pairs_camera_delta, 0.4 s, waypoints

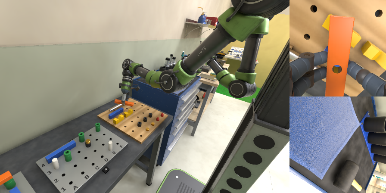R 342 -177 1151, -40 24 88, -20 -96 17, 126, tips 0 -75 146, 12 74 147, -12 74 147. L -134 36 912, -16 83 53, -10 52 -85, 21, tips 0 19 145, 12 -19 146, -12 -19 146. Base. Camera 1439, 11 -88 -47

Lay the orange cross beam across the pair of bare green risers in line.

R: position x=+0 y=+0 z=+0 rotation rx=+0.0 ry=+0.0 rz=+0.0 thumb thumb_x=+0 thumb_y=+0 thumb_z=+0 index index_x=+0 index_y=+0 index_z=+0 middle middle_x=+0 middle_y=+0 middle_z=+0 | L: position x=-60 y=+3 z=-21 rotation rx=+15.5 ry=-39.0 rz=-18.5 grip=-15 thumb thumb_x=+0 thumb_y=-13 thumb_z=-5 index index_x=+0 index_y=+12 index_z=-4 middle middle_x=+0 middle_y=+12 middle_z=-4 | base forward=+0 left=+0 turn_left=+0.0
